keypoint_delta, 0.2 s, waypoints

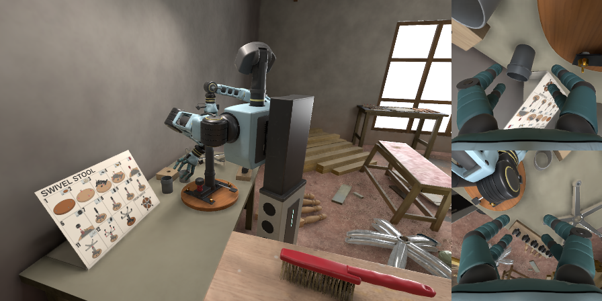R -83 307 1295, 0 100 0, -47 0 88, 51, tips 19 -34 131, 19 34 131, -19 34 131, -19 -34 131. L -249 558 1166, -61 76 -22, 58 24 -78, 76, tips 18 46 131, 19 -46 131, -19 -46 131, -19 45 131. Base. Camera 670, 1 34 94, 100 -2 0

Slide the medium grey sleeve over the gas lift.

R500500500498500504502500496i500500500m500500500r500500500 L501528512460455472496496509t500500500i500500500m500500500r500500500 B500500500
